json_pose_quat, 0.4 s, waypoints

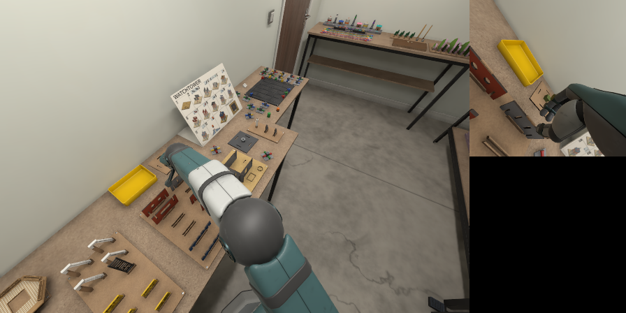R 74 746 104, 26 9 -96, -33 95 0, 14, tips 15 32 124, 23 61 126, 6 61 125. Base. Head 52 50. Camera -13 234 732, 39 51 -77, 79 -61 0
{"arm": {"position": [0.074, 0.746, 0.104], "rotation": [0.137, -0.163, 0.977, 0.022], "gripper": 0.014, "thumb": [0.015, 0.032, 0.124], "index": [0.023, 0.061, 0.126], "middle": [0.006, 0.061, 0.125]}, "base": [0.000, 0.000, 0.000], "head": [0.914, 0.874]}

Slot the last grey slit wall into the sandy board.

{"arm": {"position": [0.070, 0.747, 0.096], "rotation": [0.137, -0.168, 0.976, 0.023], "index": [0.023, 0.062, 0.126]}, "head": [0.912, 0.874]}
